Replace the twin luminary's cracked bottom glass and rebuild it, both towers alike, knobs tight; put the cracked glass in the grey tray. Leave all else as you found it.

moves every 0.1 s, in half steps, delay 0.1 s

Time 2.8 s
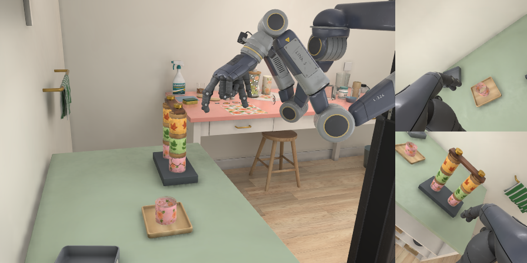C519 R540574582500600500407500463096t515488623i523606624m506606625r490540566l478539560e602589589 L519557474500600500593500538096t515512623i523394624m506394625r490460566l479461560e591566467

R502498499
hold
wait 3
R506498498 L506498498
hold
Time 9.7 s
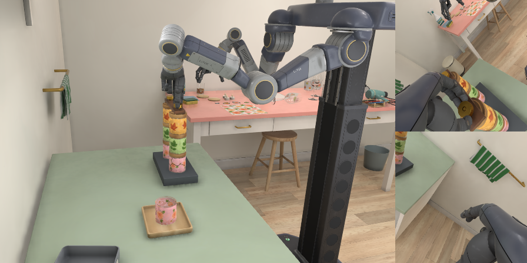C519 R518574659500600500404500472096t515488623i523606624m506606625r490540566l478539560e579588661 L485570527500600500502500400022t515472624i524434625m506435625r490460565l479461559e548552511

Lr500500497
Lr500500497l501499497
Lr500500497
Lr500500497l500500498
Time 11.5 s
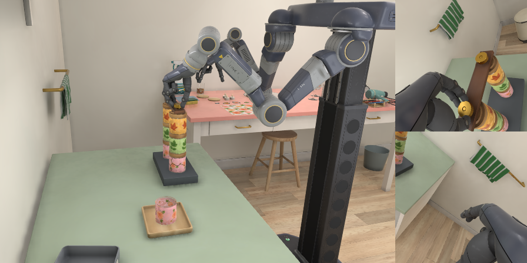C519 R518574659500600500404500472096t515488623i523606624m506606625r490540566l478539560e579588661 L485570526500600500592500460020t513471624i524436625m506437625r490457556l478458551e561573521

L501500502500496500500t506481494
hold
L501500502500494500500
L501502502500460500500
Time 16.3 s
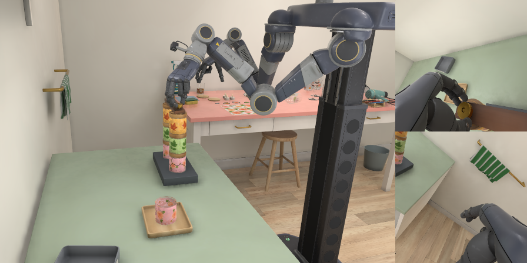C519 R518574659500600500404500472096t515488623i523606624m506606625r490540566l478539560e579588661 L485569527500600500567500575028t513476624i524433626m506433625r490459558l479460552e561570542

L504498498500610500500t501500500r500500505l500501506
L501498497500610500500t501500500r500500504
L501498497502610499500t501500500r500499503
L504498498502610499500r500500502l501500502
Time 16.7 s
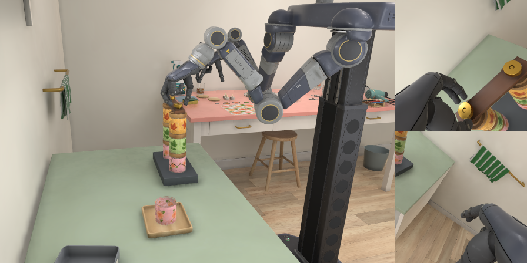C519 R518574659500600500404500472096t515488623i523606624m506606625r490540566l478539560e579588661 L485569527500600499600500501034t514478624i524429626m506429625r490460563l478461557e562574533

L504498498503610501500r500500502
L504500498502610499500l500500501
L504502498500610500500t500497500i500505499m500502500r500500501
L504504498500608500500t500495500i500506499m500509500
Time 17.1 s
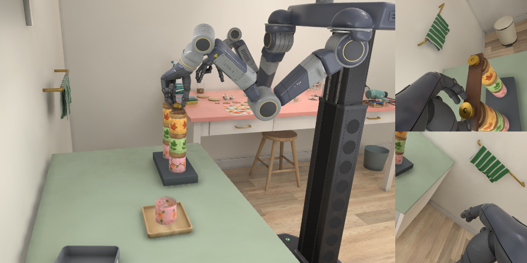C519 R518574659500600500404500472096t515488623i523606624m506606625r490540566l478539560e579588661 L485569527500600500568499426034t515478624i524429626m506429625r490460565l479461559e555567523

L504502498502604499500i500505500
L503500497502570499500t500496500i500504500m500504500
Lt500501500i500504500m501499500e492474482
L504500498501504502500t500496499i499502499m500502499
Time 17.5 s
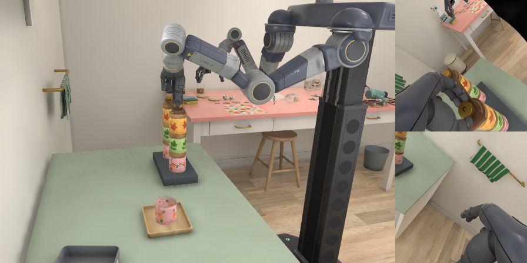C519 R518574659500600500404500472096t515488623i523606624m506606625r490540566l478539560e579588661 L485570527501600500504500400024t515474624i524434625m506436625r490460566l478461560e548552515

Lt500490498i499503499m500506498r500500498l501499498
Lt501489497r500500497
Lt501489497i499504499m500506498r500500497l501499497
Li499505499r500500497
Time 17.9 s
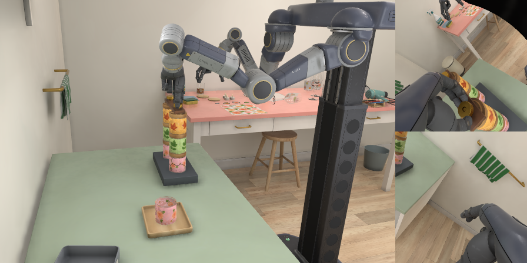C519 R518574659500600500404500472096t515488623i523606624m506606625r490540566l478539560e580588661 L485570527500600500502500400023t515473624i524435625m506436625r490460564l479460558e548552514

L504498498500482500500t500491498r500500497l500500498
L504498498500440500500i499504499r500500497l500500498
L504500498500406500500t500492498r500500497l500500498
L504500498500394500500t500491498l500499498
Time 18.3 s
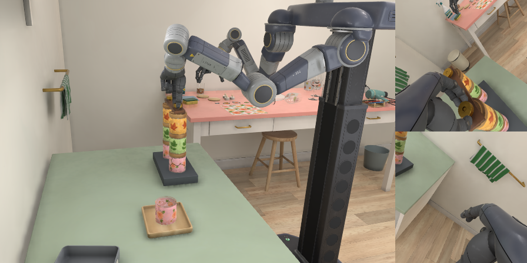C519 R518574659500600500404500472096t515488623i523606624m506606625r490540566l478539560e579588661 L485570527500600500522500402022t515473624i524435625m506436625r490460561l479460555e550557516

L502500499499394498500t501490498r500499497l500499498
L502500499500392500500t501489498i500504499m500507498l500499498
L502500499500392500500t502488497l500499498e533540547
L503500501500392500500r499499499
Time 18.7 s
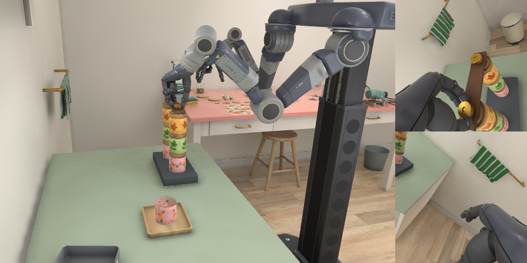C519 R518574659500600500404500472096t515488623i523606624m506606625r490540566l478539560e579588661 L485570527500600500586500449022t514473624i524435625m506436625r490459557l478459552e559571523

L503500501499392498500i499504499
L503500501499392498500r500498499
L503500501500392500500
L503500501500392500500
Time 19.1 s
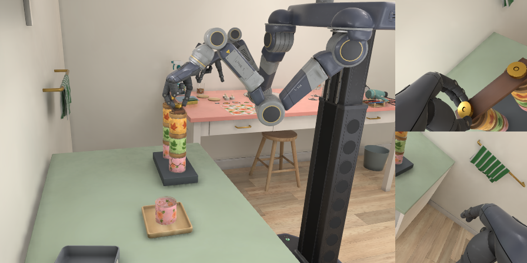C519 R518574659500600500404500472096t515488623i523606624m506606625r490540566l478539560e579588661 L485570526500600500596500528022t514473624i524436625m507436625r490458556l478458551e563575533

L501500502499392498500
L500500500499392498500
L500500500499408498500t502493498i500502499m500504498e468442542
L503500501499444498500t501499500i501500500m500501500
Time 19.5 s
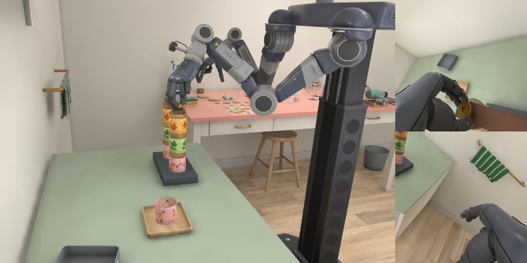C519 R518574659500600500404500472096t515488623i523606624m506606625r490540566l478539560e579588661 L485570526499600500545500589022t514473624i524436625m507436625r490457556l478458551e558567541

L503498501499494498500t501501500i500498500m500499500e500488522
L502498499501552497500t501502500i500497500m500498500e520524507
L502496499502594499500t500503500i499496500m500497500
L504494500500608500500t500503500i500496500m500496500
